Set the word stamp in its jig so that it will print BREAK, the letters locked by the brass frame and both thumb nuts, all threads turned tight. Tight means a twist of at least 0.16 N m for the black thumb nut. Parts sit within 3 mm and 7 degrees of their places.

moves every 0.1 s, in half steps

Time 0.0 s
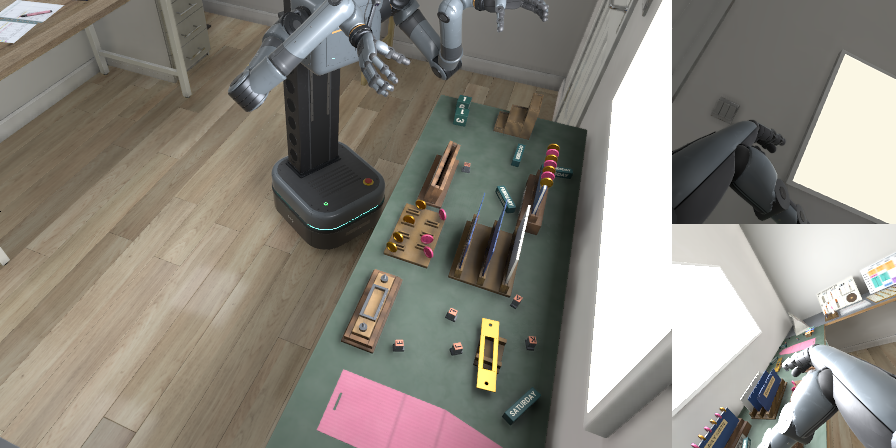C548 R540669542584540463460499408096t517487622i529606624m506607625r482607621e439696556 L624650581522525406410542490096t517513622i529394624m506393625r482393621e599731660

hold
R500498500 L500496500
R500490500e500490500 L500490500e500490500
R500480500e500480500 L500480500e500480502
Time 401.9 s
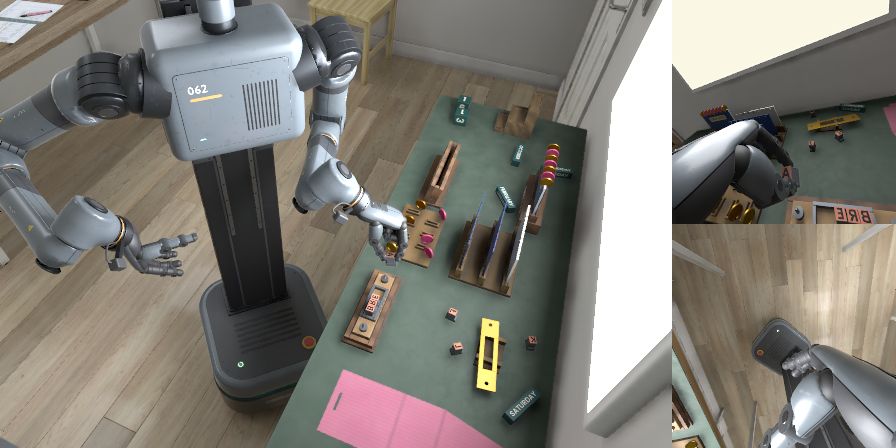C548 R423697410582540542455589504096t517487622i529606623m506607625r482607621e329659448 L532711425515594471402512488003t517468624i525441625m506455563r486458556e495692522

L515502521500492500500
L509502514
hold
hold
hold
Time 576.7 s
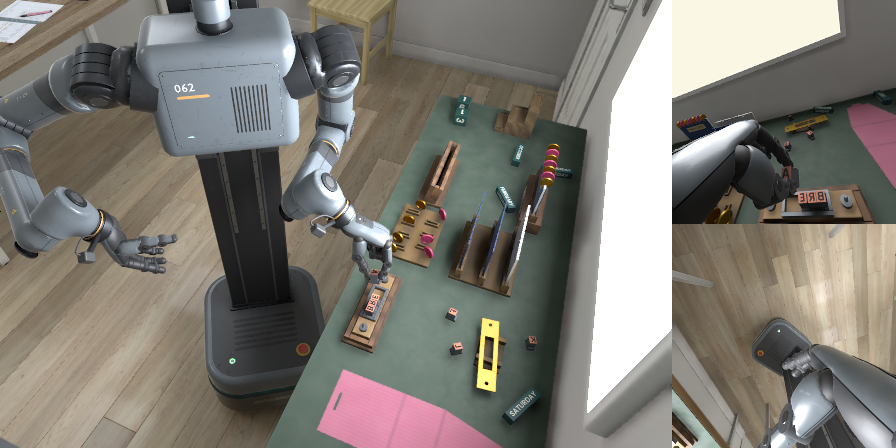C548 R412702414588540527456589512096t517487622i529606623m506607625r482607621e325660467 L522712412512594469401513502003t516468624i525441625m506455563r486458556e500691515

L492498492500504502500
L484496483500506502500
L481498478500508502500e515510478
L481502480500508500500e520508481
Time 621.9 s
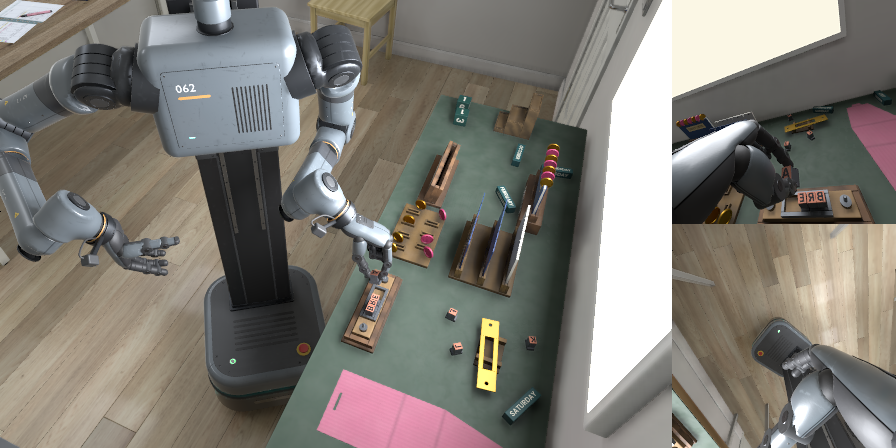C548 R413703413587540528456589511096t517487622i529606623m506607625r482607621e325660465 L522712412511594468401513502003t517468624i525441625m506455563r486458556e501692514

L484496483500506502500
L481500480500508502500
L481504480500508500500
L487502487
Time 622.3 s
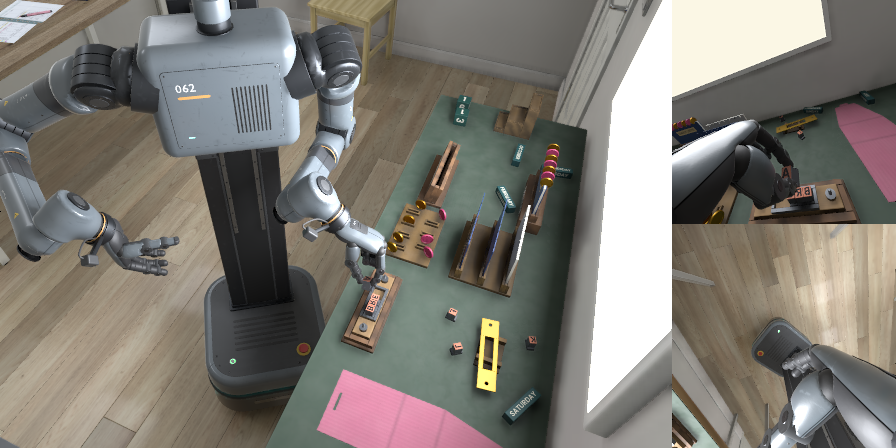C548 R412703413587540528456589511096t517487622i529606623m506607625r482607621e325660465 L518712408509594468401512508003t517468624i525441625m506455563r486458556e501693511

hold
hold
hold
B500500505
B500500520
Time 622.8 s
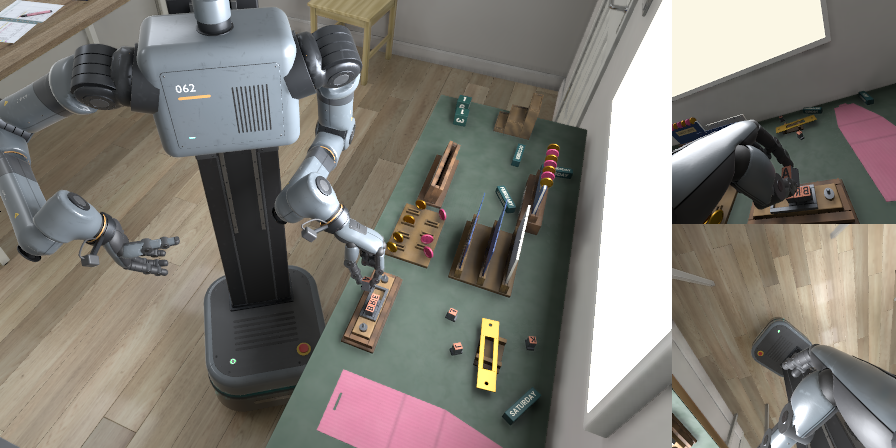C548 R413703413587540529456589511096t517487622i529606623m506607625r482607621e325660465 L518712408509594468401512507003t517468624i525441625m506455563r486458556e500693510

L502500502 B500500538
B500500551
R504500499 B500500551
B500500540
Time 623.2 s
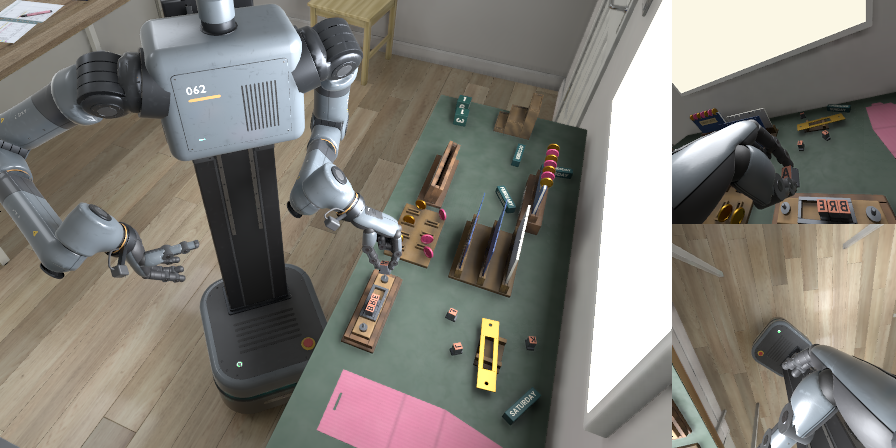C548 R424703409582540541455589504096t517487622i529606623m506607625r482607621e329660450 L529712420514594470401512492003t517468624i525441625m506455563r486458556e496693518

B500500521
hold
R496500501 L498500498
hold
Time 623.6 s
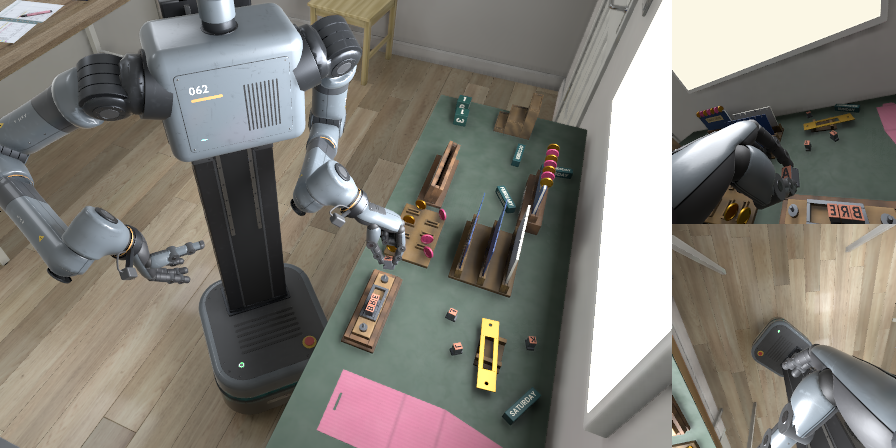C548 R425703409581540543455589503096t517487622i529606623m506607625r482607621e330660445 L530712422515594470401512490003t517468624i525441625m506455563r486458556e495693521

L500500500
hold
hold
L500500502
L507498511500496500500e513498505
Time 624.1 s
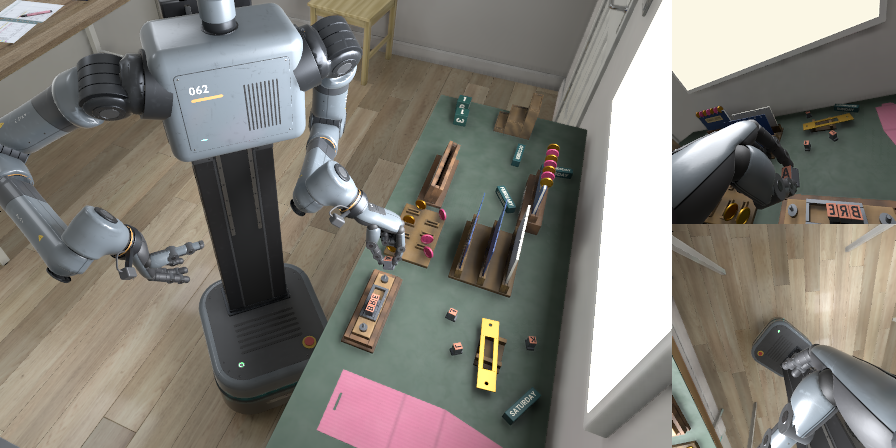C548 R425703409581540543455589503096t517487622i529606623m506607625r482607621e330660446 L530712422514594470401512490003t517468624i525441625m506455563r486458556e495693520

L513496520500494500500e517496511
L516498523500494500500e506492517
L516504523500492500500
L509502514
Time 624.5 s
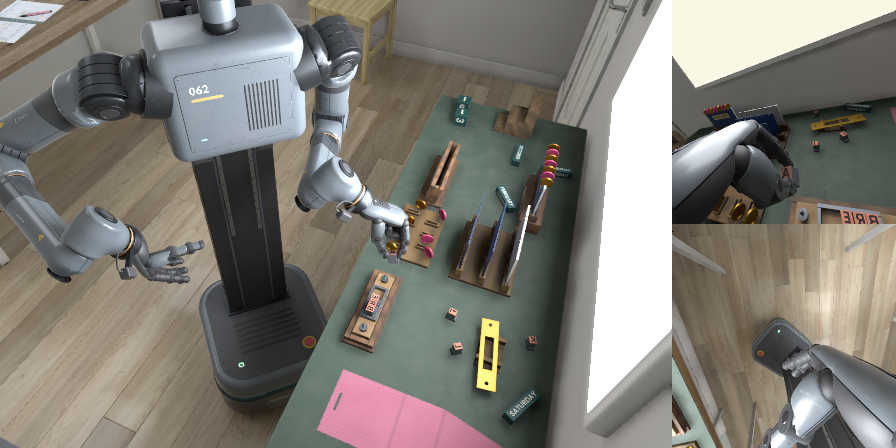C548 R425703409581540543455589503096t517487622i529606623m506607625r482607621e330660446 L533712427516594471402512485003t517468624i525441625m506455563r486458556e497692524

hold
L500500500
hold
B500500499
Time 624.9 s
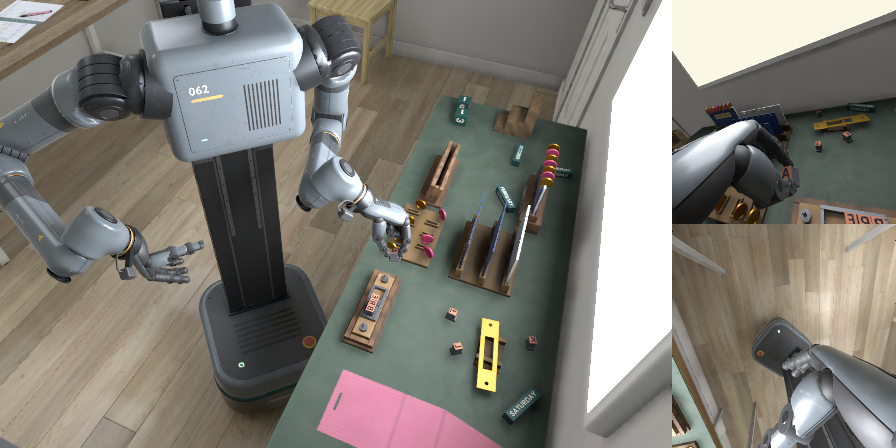C548 R425703409581540543455589503096t517487622i529606623m506607625r482607621e330660446 L534712427516594471402512485003t517468624i525441625m506455563r486458556e497692524

B500500488
B500500471
R498500500 L498500498 B500500454
B500500447
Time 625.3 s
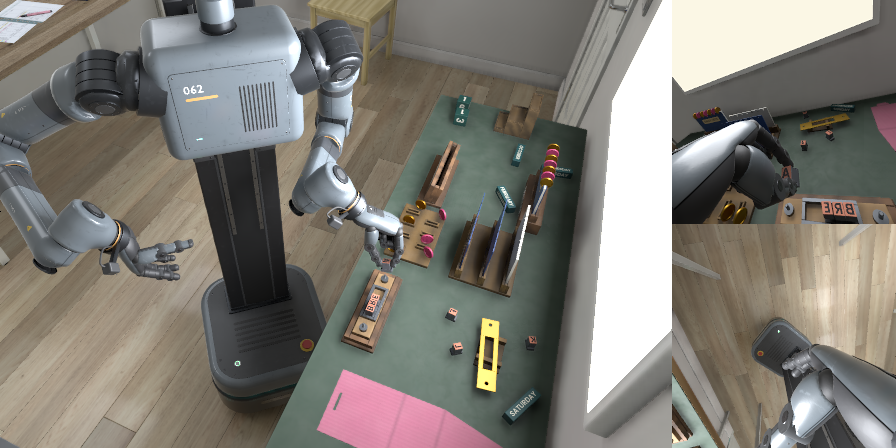C548 R418703411585540535455589508096t517487622i529606623m506607625r482607621e328660454 L528712418513594470401512494003t517468624i525441625m506455563r486458556e499692520

L498500498500500498500 B500500452
L500500500 B500500468
B500500488
L504500501
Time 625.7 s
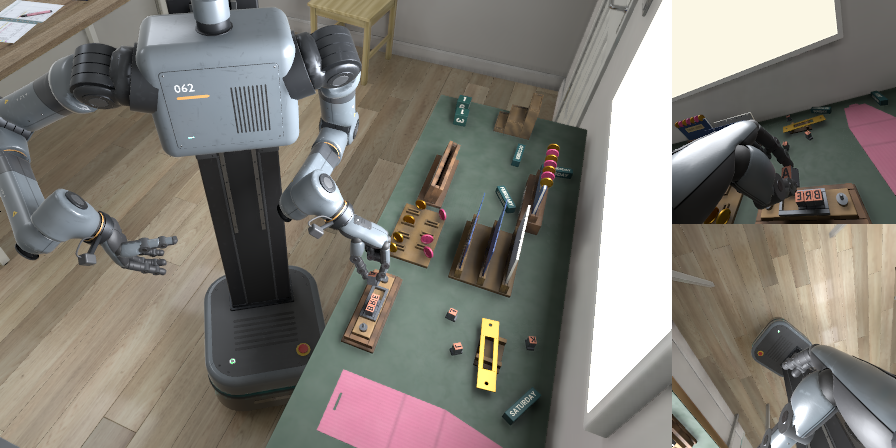C548 R412703413588540527456589511096t517487622i529606623m506607625r482607621e325660467 L521712411511594468401513503003t517468624i525441625m506455563r486458556e503692513

hold
hold
R500500500
hold
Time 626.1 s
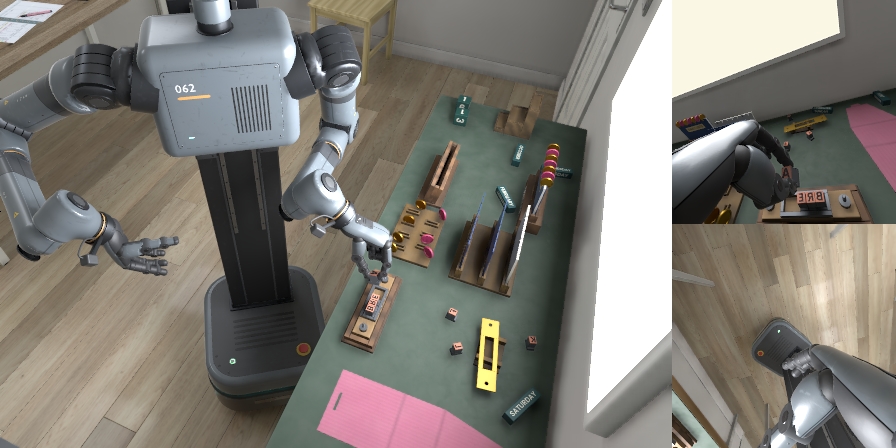C548 R412703413587540528456589511096t517487622i529606623m506607625r482607621e325660466 L522712412512594468401513502003t517468624i525441625m506455563r486458556e503692514

hold
L500500498
L492498492500504502500
L484496483502506502500
L481498480500508502500
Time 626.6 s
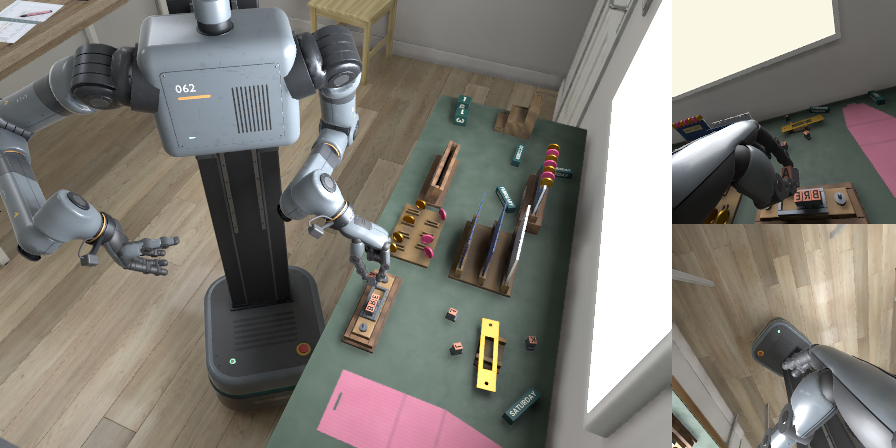C548 R412703413587540528456589511096t517487622i529606623m506607625r482607621e325660466 L520711410510594469401512504003t517468624i525441625m506455563r486458556e502693512

L481502480498508500500
L489504488
hold
hold
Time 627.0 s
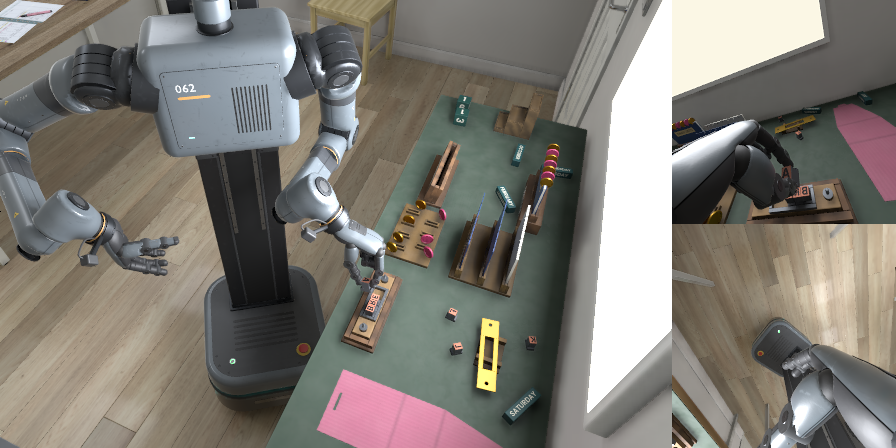C548 R412703413587540528456589511096t517487622i529606623m506607625r482607621e325660466 L518712407509594468401512508003t517468624i525441625m506455563r486458556e502693510

B500500502
B500500512
B500500529
R502500500 L502500502 B500500545
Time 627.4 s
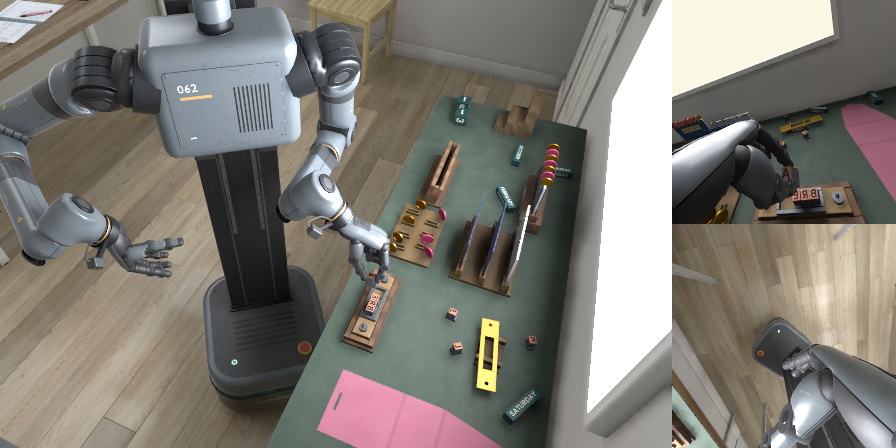C548 R416703412586540533455589509096t517487622i529606623m506607625r482607621e326660461 L522712412511594468401512502003t517468624i525441625m506455563r486458556e501693512

B500500552
B500500547
B500500532
hold
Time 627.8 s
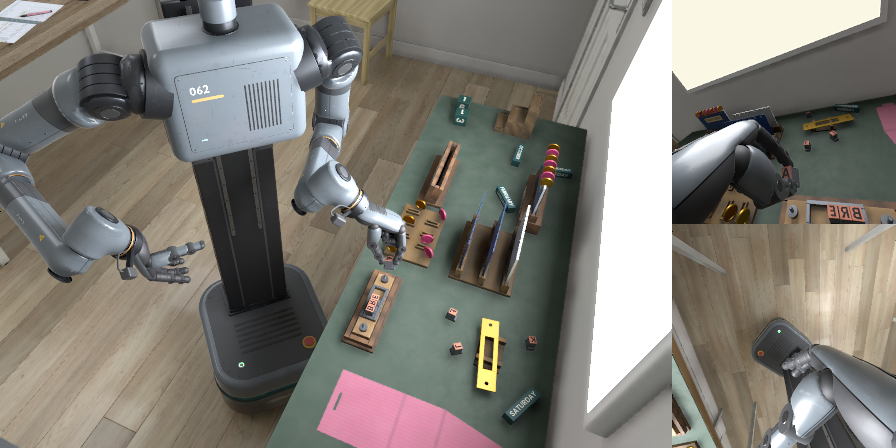C548 R426703409581540543455589503096t517487622i529606623m506607625r482607621e330660446 L531712423514594470401512490003t517468624i525441625m506455563r486458556e497693521

L498498498
hold
hold
hold
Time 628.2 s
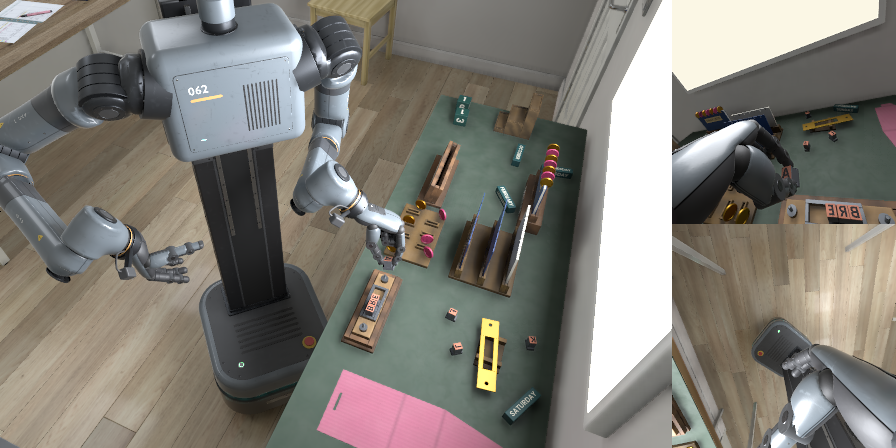C548 R425703409581540543455589503096t517487622i529606623m506607625r482607621e330660446 L530712422514594470401512491003t517468624i525441625m506455563r486458556e497693520

hold
hold
L500500502
L507498511502496500500
L513496520502494500500
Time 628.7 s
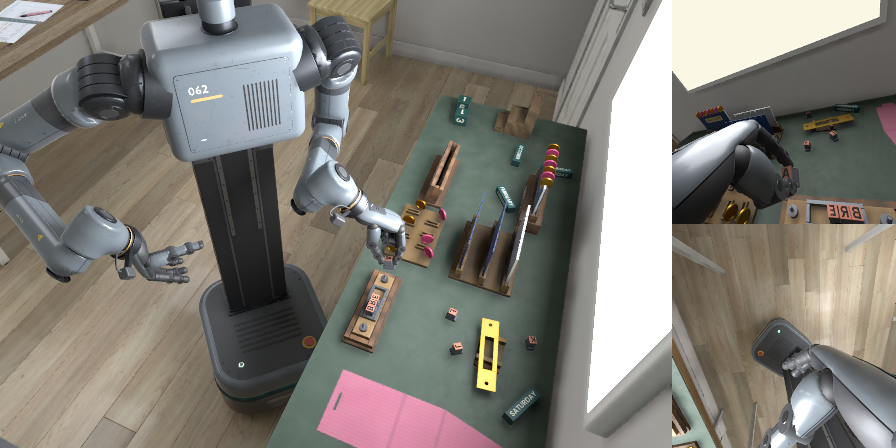C548 R425703409581540543455589504096t517487622i529606623m506607625r482607621e330660446 L531712423515594470401512490003t517468624i525441625m506455563r486458556e497693521

L516498523500492500500
L514502524500492500500
L507502515
L503502505
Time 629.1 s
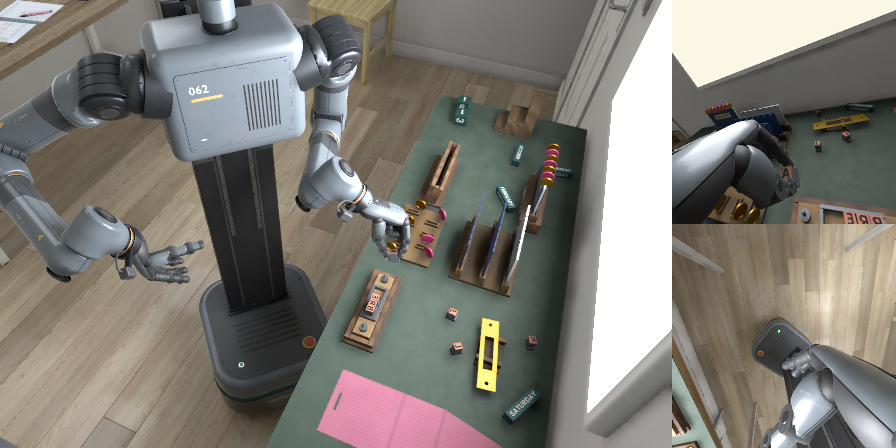C548 R425703409581540543455589503096t517487622i529606623m506607625r482607621e330660446 L533711427516594471402512485003t517468624i525441625m506455563r486458556e496692524

hold
hold
B500500498
B500500488
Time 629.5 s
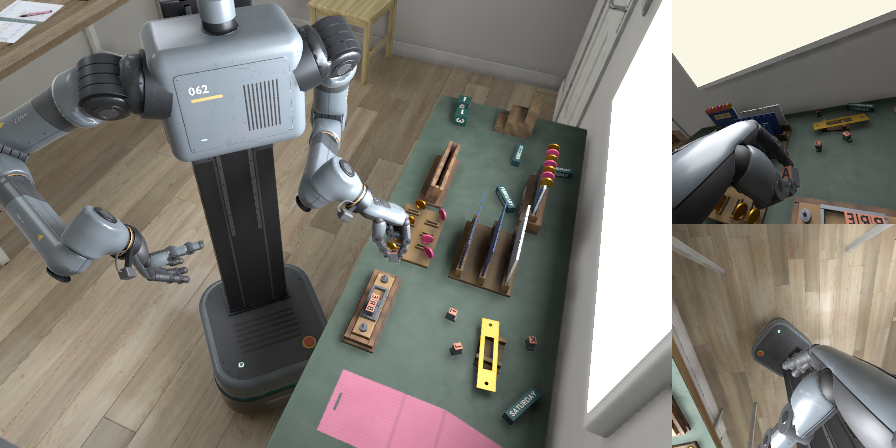C548 R425703409581540542455589504096t517487622i529606623m506607625r482607621e330660446 L533712427516594471402512485003t517468624i525441625m506455563r486458556e496692524

B500500471
R498500500 L500498498 B500500454
L498498498 B500500447
B500500453
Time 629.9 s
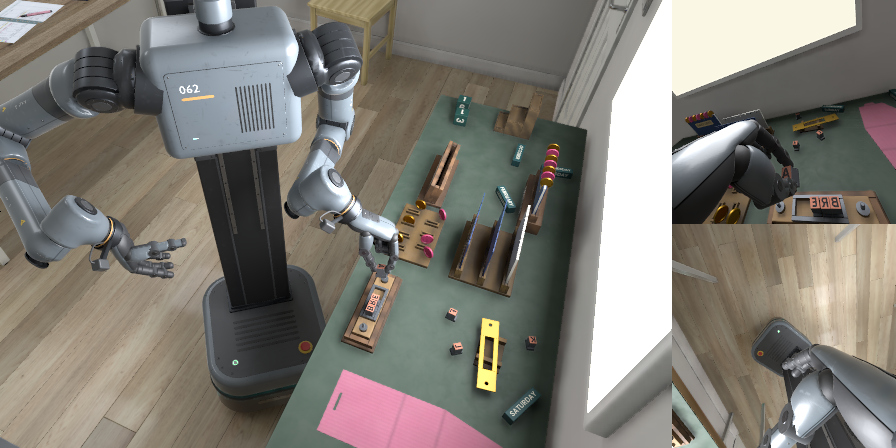C548 R415703412586540531456589510096t517487622i529606623m506607625r482607621e326660459 L525712415512594469401512499003t517468624i525441625m506455563r486458556e500692517

B500500469
B500500488
R504500499 L504502501
hold
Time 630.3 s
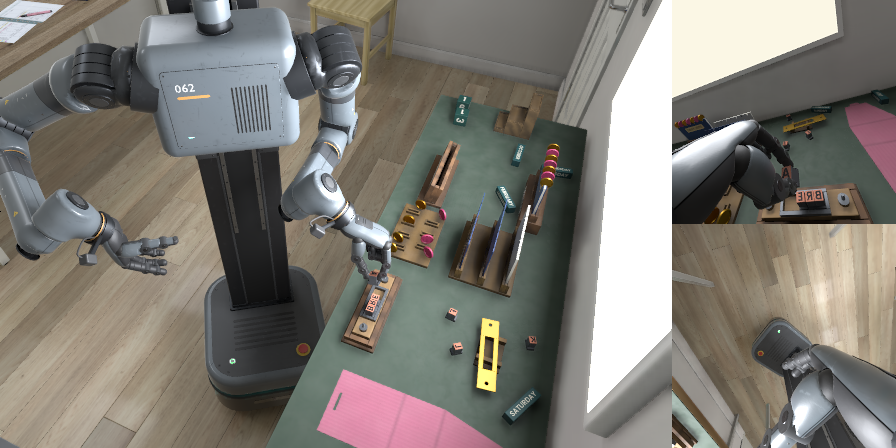C548 R412703413588540527456589511096t517487622i529606623m506607625r482607621e325660466 L522712412511594469401512503003t517468624i525441625m506455563r486458556e502692513

hold
L498498500
hold
hold
L500500498
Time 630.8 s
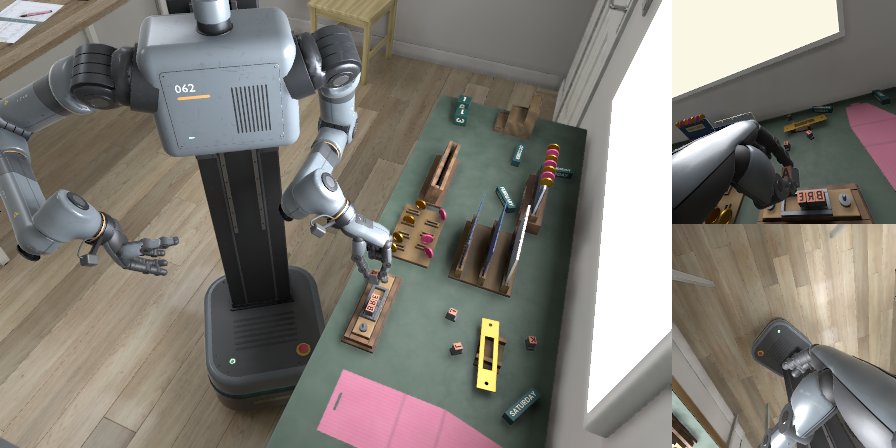C548 R412703413587540528456589511096t517487622i529606623m506607625r482607621e325660466 L522712412511594469401512502003t517468624i525441625m506455563r486458556e502692514

L492498492500504500500
L484496485500506500500
L481500480500506500500
L481504480498508500500
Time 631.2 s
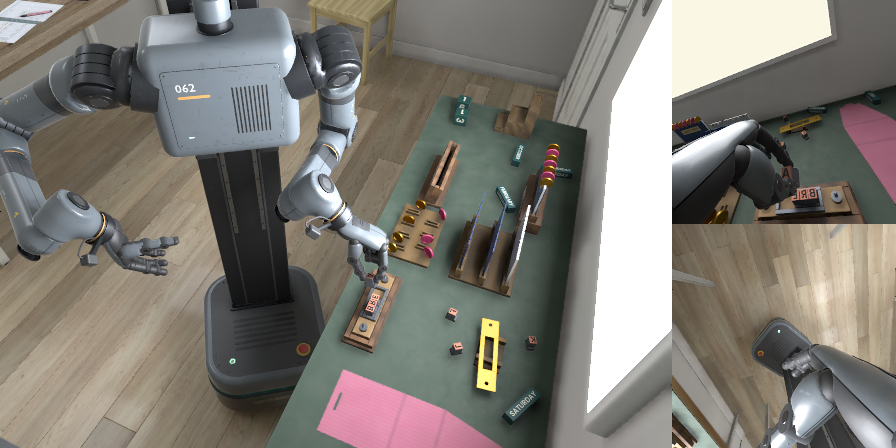C548 R412703413587540528456589511096t517487622i529606623m506607625r482607621e325660466 L519711409510594469401512506003t517468624i525441625m506455563r486458556e502693511

L489502488
hold
hold
hold
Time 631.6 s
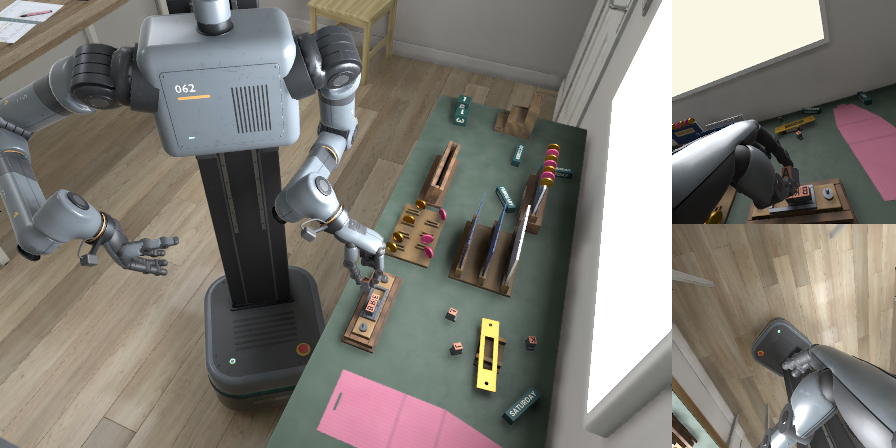C548 R412703413587540528456589511096t517487622i529606623m506607625r482607621e325660466 L518712407509594468401512508003t517468624i525441625m506455563r486458556e502693510

B500500502
B500500511
B500500529
R502500500 B500500546
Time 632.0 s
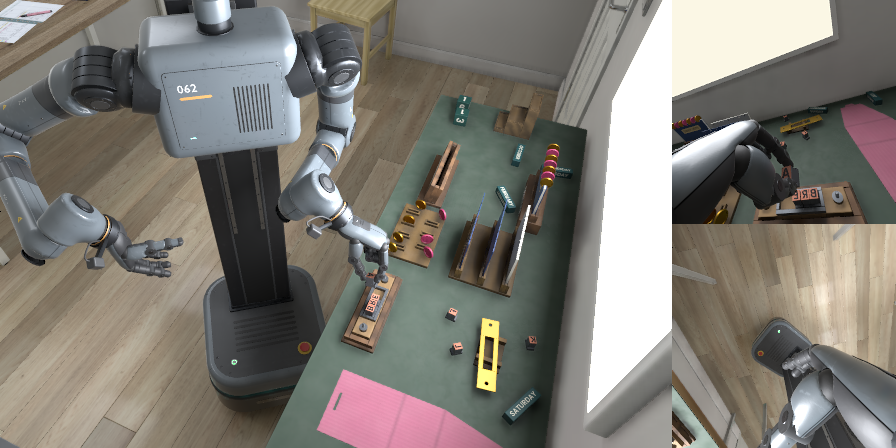C548 R416703412586540532456589509096t517487622i529606623m506607625r482607621e326660462 L522712412511594468401512503003t517468624i525441625m506455563r486458556e501693513

L504502501 B500500553
B500500546
L500500500 B500500531
B500500512
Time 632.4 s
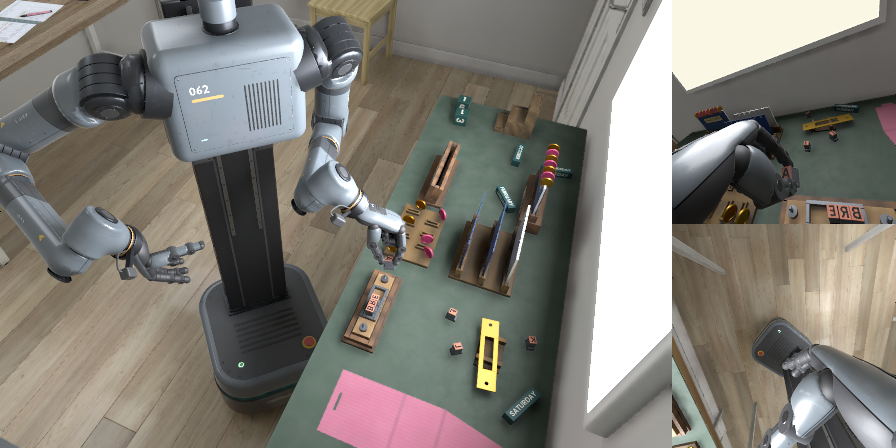C548 R426703409581540543455589503096t517487622i529606623m506607625r482607621e330660446 L531712422514594470401512490003t517468624i525441625m506455563r486458556e497693521

R496500501 L496498499
hold
hold
hold
